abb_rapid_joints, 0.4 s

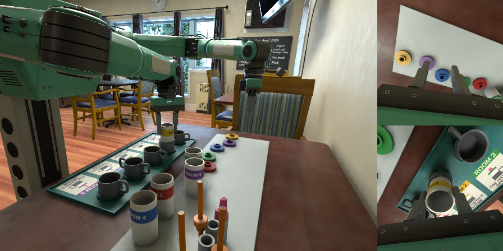R joints 83 4 -98 99 -98 82 -39, 447 113 91, -1 0 -100, -70 -71 1, 48. L joints 89 35 -93 74 90 -86 -133, 715 252 158, 0 0 -100, 15 -99 0, 42. Torso joints 603. Base. Camera 791 -539 326, -36 89 -28, 93 38 2
T_ROB_R: MoveAbsJ [83.2,3.6,-98.3,99.3,-98.0,82.4,-38.9], vmax, fine, tool0;
T_ROB_R: g_MoveTo 48.0;
T_ROB_L: MoveAbsJ [89.0,35.2,-93.4,73.6,90.0,-85.7,-132.8], vmax, fine, tool0;
T_ROB_L: g_MoveTo 41.6;
Set_torso [602.7];
Set_base [0.0,0.0,0.0];

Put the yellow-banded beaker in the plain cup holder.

T_ROB_R: MoveAbsJ [82.1,3.5,-99.3,98.8,-99.2,81.4,-39.0], vmax, fine, tool0;
T_ROB_R: g_MoveTo 40.2;
